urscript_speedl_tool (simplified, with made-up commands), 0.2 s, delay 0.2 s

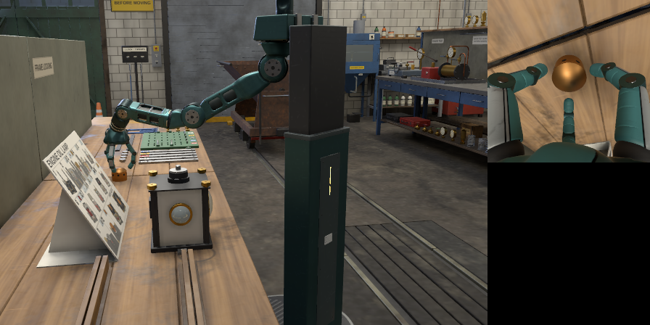R -504 461 1887, 0 100 0, 78 0 -63, 72, tips 0 -44 152, 38 22 153, -38 22 152. Base. Camera 517, 0 23 97, 100 1 0

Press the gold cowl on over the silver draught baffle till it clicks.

speedl(in_tool([0.000, 0.004, 0.024, -0.02, 0.01, 0.00]), a=5)
rq_move(131)
set_thumb([0.000, 0.000, 0.000])
set_index([0.000, 0.000, 0.000])
set_middle([0.000, 0.000, 0.000])
set_base([0.000, 0.000, 0.00])
